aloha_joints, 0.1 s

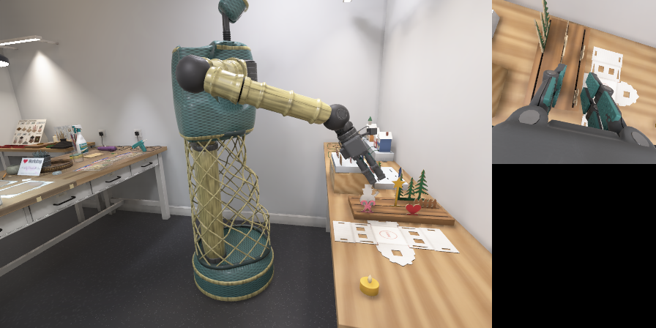R joints 91 129 69 114 60 41 34, 304 -887 150, 45 -34 -83, -59 -81 0, 38. Torso joints 779. Base. Camera -343 -1543 434, 28 92 -27, 95 -31 -5
[1.588, 2.254, 1.202, 1.983, 1.053, 0.717, 0.594, 0.34, 0.779, 0.000, 0.000, 0.000]

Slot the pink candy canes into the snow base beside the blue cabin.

[1.575, 2.254, 1.150, 1.933, 1.120, 0.621, 0.467, 0.34, 0.779, 0.000, 0.000, 0.000]
